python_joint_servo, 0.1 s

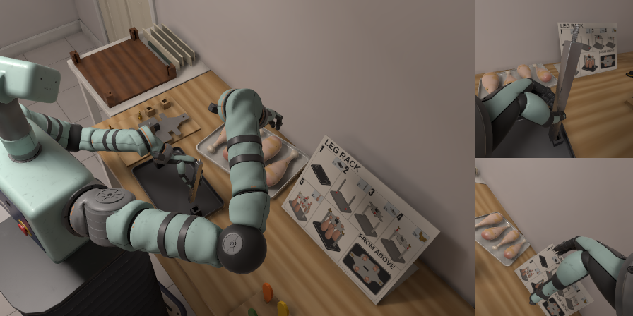R joints 73 94 -43 118 -122 95 -162, 437 -318 449, 0 0 -100, 100 0 0, 81, tips 13 -10 103, 18 89 104, 3 90 105. L joints 34 13 -52 110 46 -78 102, 356 -133 167, -23 -65 -72, -97 19 14, 11, tips 13 -27 104, 20 -50 105, 6 -50 105. Torso joints 351. Base. Camera -155 -769 1262, 47 43 -77, 67 -75 0
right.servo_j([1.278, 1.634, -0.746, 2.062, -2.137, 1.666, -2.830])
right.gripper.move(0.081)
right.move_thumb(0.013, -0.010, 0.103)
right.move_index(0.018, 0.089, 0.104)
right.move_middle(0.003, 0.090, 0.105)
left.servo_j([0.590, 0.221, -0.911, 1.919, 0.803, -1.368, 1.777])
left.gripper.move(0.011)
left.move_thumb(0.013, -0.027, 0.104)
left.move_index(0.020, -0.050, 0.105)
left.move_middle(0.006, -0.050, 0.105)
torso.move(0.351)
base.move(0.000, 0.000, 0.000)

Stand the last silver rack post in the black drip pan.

right.servo_j([1.277, 1.635, -0.745, 2.064, -2.136, 1.665, -2.828])
left.servo_j([0.602, 0.219, -0.949, 1.873, 0.799, -1.301, 1.747])
left.gripper.move(0.000)
left.move_thumb(0.016, -0.046, 0.097)
left.move_index(0.018, -0.040, 0.102)
left.move_middle(0.005, -0.042, 0.101)
